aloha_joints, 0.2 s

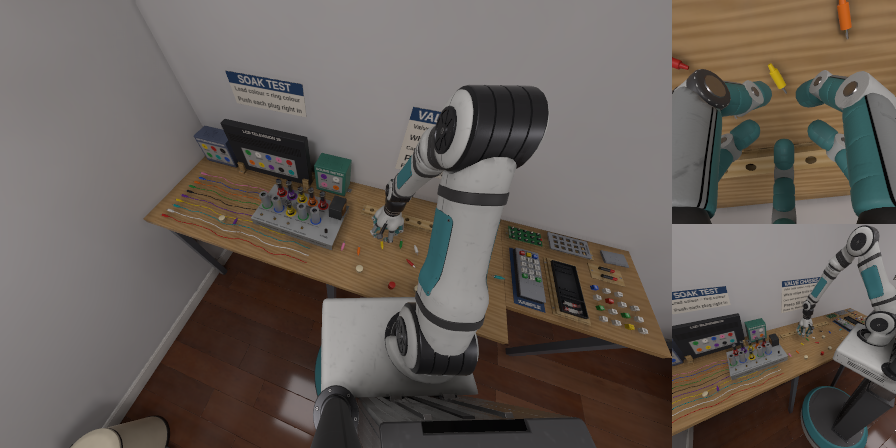R joints 3 29 126 1 25 -10, 476 -18 136, 1 1 -100, 99 11 1, 41, tips 0 -29 147, 27 -9 146, 17 23 146, -17 23 146, -27 -9 147. Torso joints 779. Base. Camera 13 186 912, 55 -1 -84, -2 -100 0
[0.050, 0.505, 2.194, 0.021, 0.437, -0.178, 0.26, 0.000, -0.029, 0.147, 0.027, -0.009, 0.146, 0.017, 0.023, 0.146, -0.017, 0.023, 0.146, -0.027, -0.009, 0.147, 0.779, 0.000, 0.000, 0.000]

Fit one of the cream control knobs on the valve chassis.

[0.170, 0.511, 2.236, -0.001, 0.389, -0.310, 0.27, 0.000, -0.029, 0.147, 0.028, -0.009, 0.146, 0.017, 0.024, 0.146, -0.017, 0.023, 0.146, -0.028, -0.009, 0.147, 0.779, 0.000, 0.000, 0.000]
